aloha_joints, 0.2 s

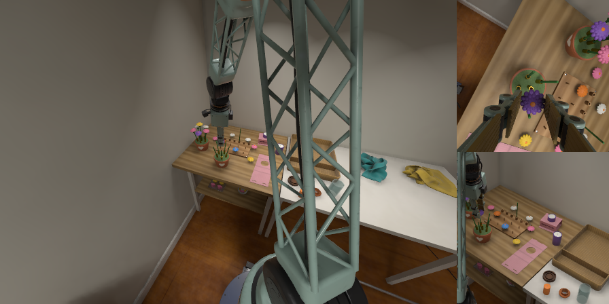R joints 9 24 120 -10 22 -62, 718 -134 225, 24 -10 -97, 84 -47 26, 43. Torso joints 101. Base. Head -28 40. Camera 55 170 740, 68 -36 -64, -47 -88 0
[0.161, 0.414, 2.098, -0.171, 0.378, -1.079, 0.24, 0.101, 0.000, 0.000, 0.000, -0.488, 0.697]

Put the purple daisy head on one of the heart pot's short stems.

[0.150, 0.395, 2.157, -0.179, 0.354, -1.057, 0.23, 0.101, 0.000, 0.000, 0.000, -0.488, 0.697]
